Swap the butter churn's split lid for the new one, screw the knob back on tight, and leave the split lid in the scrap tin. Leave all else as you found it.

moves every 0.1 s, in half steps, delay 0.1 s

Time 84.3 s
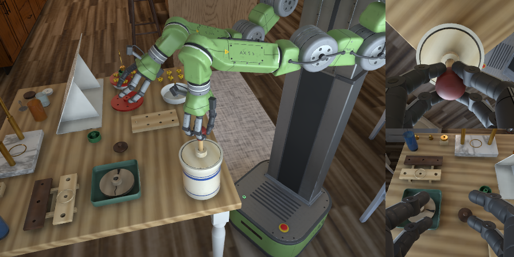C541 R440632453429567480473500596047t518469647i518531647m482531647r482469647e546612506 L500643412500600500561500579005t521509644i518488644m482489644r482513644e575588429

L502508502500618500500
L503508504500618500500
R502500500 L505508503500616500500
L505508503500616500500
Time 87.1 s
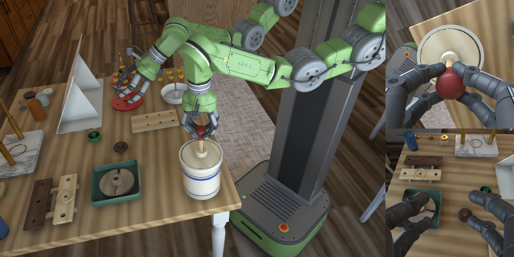C541 R440632452429567480473500596047t518469647i518531647m482531647r482469647e547612506 L501642412500600500400500508006t521509644i518488644m482489644r482513645e573603429

L503496504500388500500
L503498504500388500500
L502498502500388500500
L502498500500386500500
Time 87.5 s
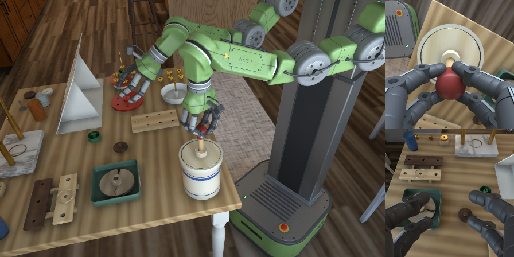C541 R440632453429567480473500596047t518469647i518531647m482531647r482469647e547612507 L501642413500600500426500433006t521509644i518488644m482489644r482513645e574599429

L502498500500388500500
L500496502500388500500
L500498502502388500500
L502498502502388500500
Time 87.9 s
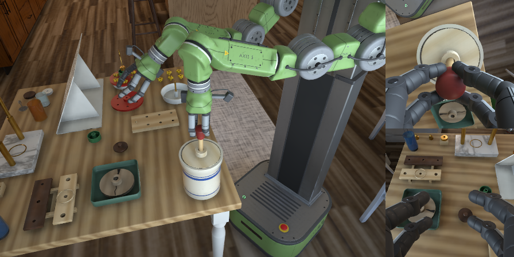C541 R440632452429567480473500596047t518469647i518531647m482531647r482469647e547612507 L500642413500600500499500400006t521509644i518488644m482489644r482513645e575594429

L502498500500386500500
L500498500500386500500
L500498500500388500500e500488498
L502498500500388500500
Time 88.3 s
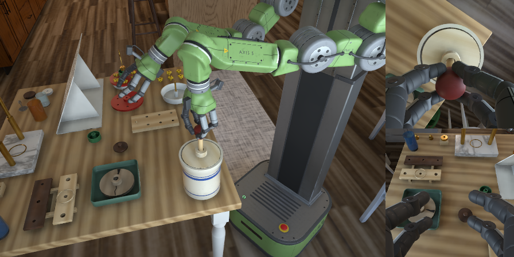C541 R440632453429567480473500596047t518469647i518531647m482531647r482469647e547612507 L500642413500600500573500432006t521509644i518488644m482489644r482513645e575589430

L502498500500388500500
L502498498500386500500e500486498
Re498498498 L504498497500386500500e498502498
L504498497500388500500
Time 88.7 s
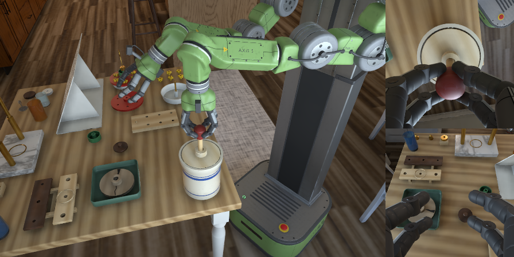C541 R440632453429567480473500596047t518469647i518531647m482531647r482469647e547612507 L500642412500600500600500507006t521509644i518488644m482489644r482513645e575586429

L502498498500388500500
L502496500500386502500
L504498499500386502500
L506498499500388500500
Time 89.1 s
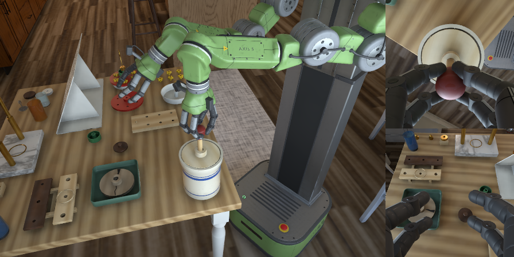C541 R440632453429567480473500596047t518469647i518531647m482531647r482469647e547612507 L500642412500600500562500578006t521509644i518488644m482489644r482513645e575584429

L504498499500388500500
L504498499500388500500
L504500501500394500500
L506508501500432500500
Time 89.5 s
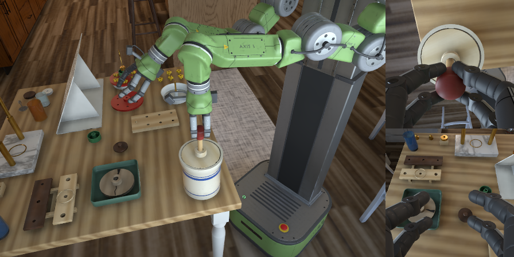C541 R440632453429567480473500596047t518469647i518531647m482531647r482469647e547612507 L500642412500600500486500599006t521509644i518488644m482489644r482513645e576580429

L506514501500482500500
L504512499500542500500
L504508499500588500500
L504508501500610500500
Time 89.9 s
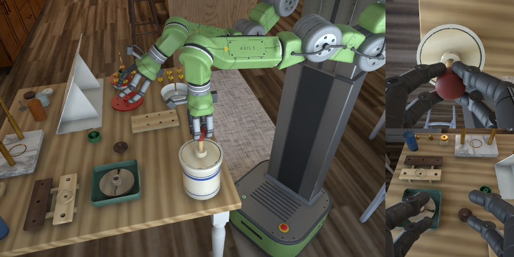C541 R440632453429567480473500596047t518469647i518531647m482531647r482469647e547612507 L500643412499600500486500599005t521509644i518488644m482489644r482513644e576581429

L502508502500616500500
L502508502500616500500
L503508504500616500500
L503508504500616500500
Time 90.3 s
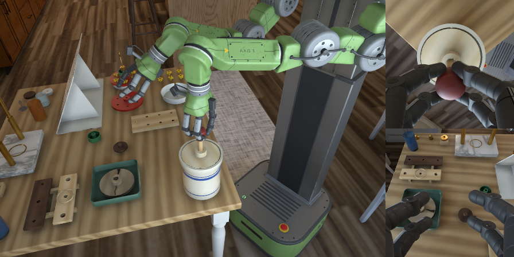C541 R440632453429567480473500596047t518469647i518531647m482531647r482469647e547612506 L500643412499600500555500584005t521509644i518488644m482489644r482513644e576585429

L505508503500616500500
L505508503500616500500
L505508505500616500500
L505508505500616498500
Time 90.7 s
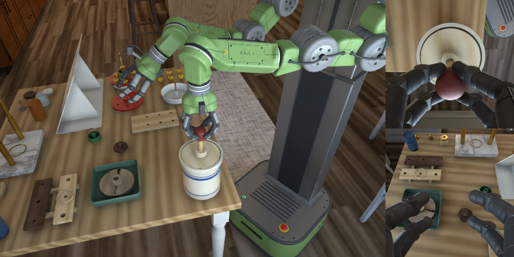C541 R440632453429567480473500596047t518469647i518531647m482531647r482469647e547612506 L500644412499600500599501517005t521509644i518488644m482489644r482513644e576588429

L505508503500616498500
L505508503500616500500
L507508503500616500500
L509508503500616500500
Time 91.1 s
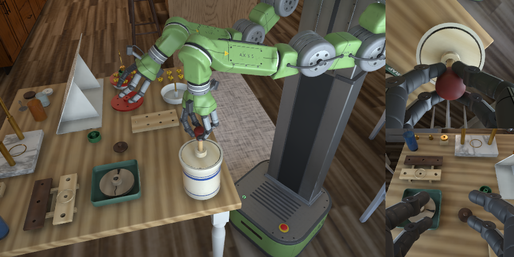C541 R440632453429567480473500596047t518469647i518531647m482531647r482469647e547612507 L500644413499600500572501431005t521509644i518488644m482489644r482513644e575592430

L507508503500616498500
L506508501500616498500
L506508501500616498500
L506508501500616500500
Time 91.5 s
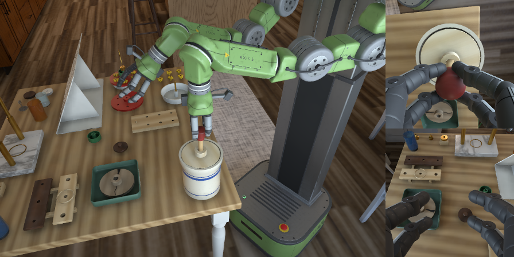C541 R440632453429567480473500596047t518469647i518531647m482531647r482469647e547612507 L500644413499600500498500400005t521509644i518488644m482489644r482513644e575596429

L506508501500616500500
L508508499500616498500
L508508499500616498500
L506508499500616500500
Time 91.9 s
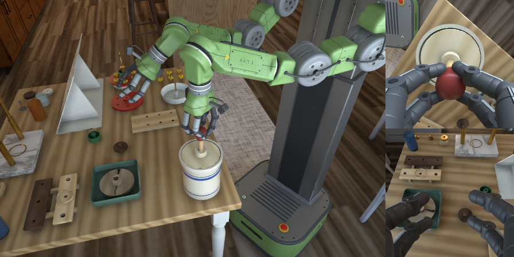C541 R440632453429567480473500596047t518469647i518531647m482531647r482469647e547612507 L501644413499600500433499426005t521509644i518488644m482489644r482513644e575599429

L506508497500616500500
L506508497500616498500
L506508499500608498500
L506508499500570500500
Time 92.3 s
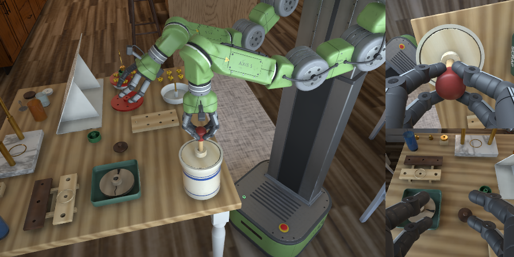C541 R440632453429567480473500596047t518469647i518531647m482531647r482469647e547612507 L501644412499600500400499499005t521509644i518488644m482489644r482513644e574603429

L506508499500528500500
hold
hold
L504498499
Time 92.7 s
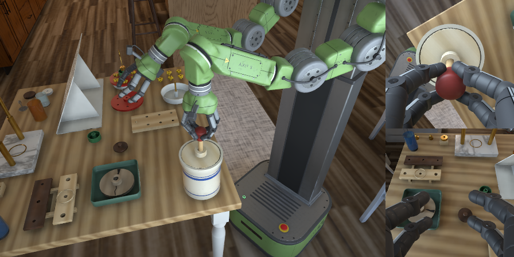C541 R440632453429567480473500596047t518469647i518531647m482531647r482469647e547612507 L501644412499600500404499529005t521509644i518488644m482489644r482513644e573604429

L502490500500494498500
L502490500500456500500
L502492502500412500500e502486500
Re498504498 L504496501500390500500e502486500
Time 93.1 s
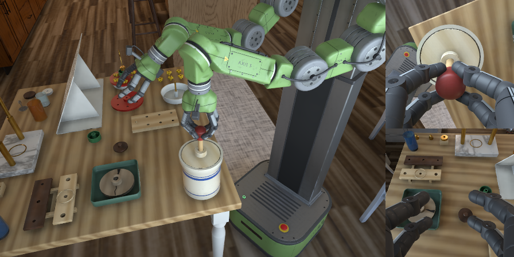C541 R440632452429567480473500596047t518469647i518531647m482531647r482469647e547612506 L501643412500600500400499508005t521509644i518488644m482489644r482513645e573602429

L505496503500386500500
L503498504500386500500
L500498502500386500500
L502500502502388500500
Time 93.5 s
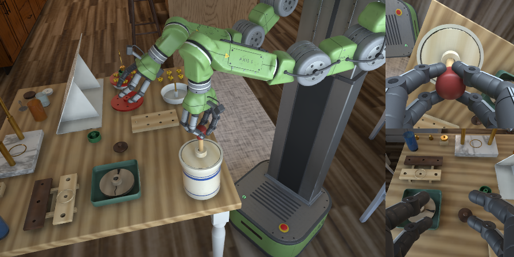C541 R440632453429567480473500596047t518469647i518531647m482531647r482469647e546612506 L501642413499600500420500440005t521509644i518488644m482489644r482513645e574599429

L502498502502388500500
L502498500500386500500e500484500
L502498500500386500500
L502498502500386500500
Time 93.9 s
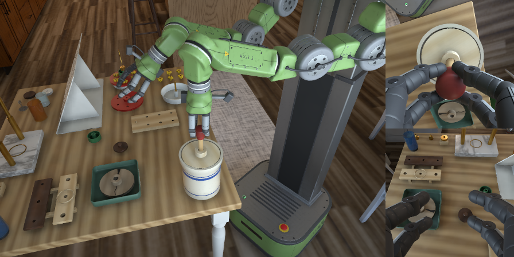C541 R440632452429567480473500596047t518469647i518531647m482531647r482469647e546612506 L500642413500600500501500400005t521509644i518488644m482489644r482513645e575595429

L500498500502386500500
L500498500502386500500
L502498500500386500500
L502498500500388500500
